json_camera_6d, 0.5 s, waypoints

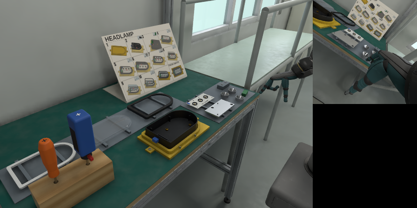R 472 -34 923, -19 92 33, -72 -36 60, 60, tips 13 -10 103, 13 88 104, 5 37 62. Base. Camera 507, 1 -86 -51
{"arm": {"position": [0.472, -0.034, 0.923], "rotation": [-0.673, 0.128, -0.728, -0.716, -0.360, 0.598], "gripper": 0.060, "thumb": [0.013, -0.010, 0.103], "index": [0.013, 0.088, 0.104], "middle": [0.005, 0.037, 0.062]}, "base": [0.000, 0.000, 0.000]}

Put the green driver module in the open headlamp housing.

{"arm": {"position": [0.463, -0.044, 0.939], "rotation": [-0.467, 0.260, -0.845, -0.872, -0.295, 0.392], "gripper": 0.038, "thumb": [0.013, 0.004, 0.105], "index": [0.013, 0.076, 0.106], "middle": [0.005, 0.037, 0.063]}, "base": [0.000, -0.001, 0.000]}
